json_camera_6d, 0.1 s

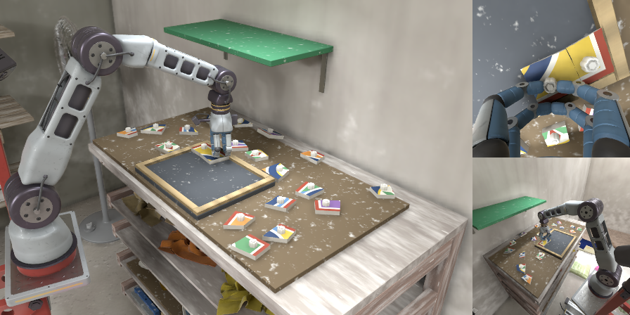R -51 -11 1456, -1 89 46, -19 -45 87, 14, tips 18 -16 131, 18 15 130, -18 6 129, -18 -6 129. Base. Camera 712, 0 -88 -47
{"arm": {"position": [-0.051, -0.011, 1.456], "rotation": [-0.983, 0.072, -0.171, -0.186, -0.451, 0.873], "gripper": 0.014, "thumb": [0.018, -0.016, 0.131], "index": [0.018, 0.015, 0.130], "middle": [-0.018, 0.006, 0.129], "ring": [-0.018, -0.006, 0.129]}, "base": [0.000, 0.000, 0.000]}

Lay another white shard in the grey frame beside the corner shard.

{"arm": {"position": [-0.050, -0.011, 1.456], "rotation": [-0.983, 0.072, -0.171, -0.185, -0.451, 0.873], "gripper": 0.000, "thumb": [0.018, -0.017, 0.131], "index": [0.018, 0.014, 0.130], "middle": [-0.018, 0.005, 0.129], "ring": [-0.018, -0.005, 0.129]}, "base": [0.000, 0.000, 0.000]}
